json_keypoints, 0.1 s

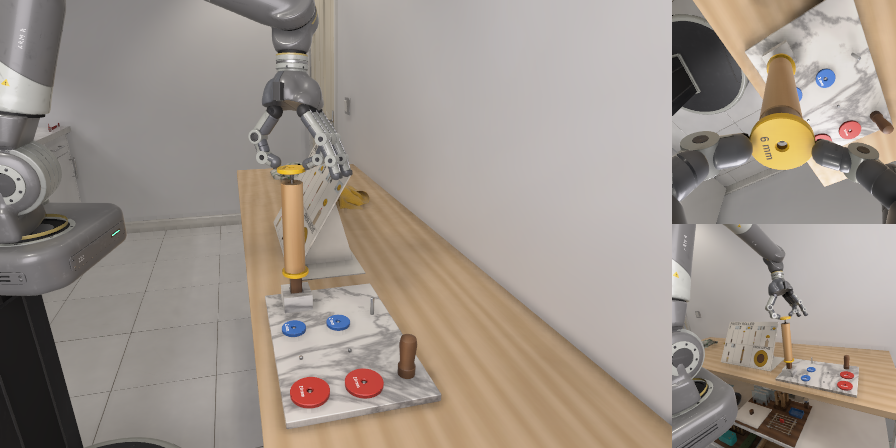R 544 85 320, -2 -14 -99, 95 -31 3, 46, tips 0 -37 160, 30 100 174, 0 32 161, -30 101 173. Camera 649 -740 516, -2 93 -35, 100 2 0
{"arm": {"points": [545.8, 101.3, 439.2, 512.3, 94.8, 319.5, 575.0, 74.5, 321.3], "thumb": [0.0, -37.1, 159.7], "index": [30.3, 100.4, 173.9], "middle": [0.0, 32.2, 160.5], "ring": [-30.3, 100.5, 173.4]}}

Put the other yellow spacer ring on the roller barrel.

{"arm": {"points": [545.8, 101.4, 435.1, 519.5, 92.6, 315.6, 568.1, 76.9, 317.0], "thumb": [0.0, -34.4, 158.7], "index": [30.3, 100.0, 174.1], "middle": [0.0, 27.1, 158.3], "ring": [-30.3, 101.0, 173.0]}}
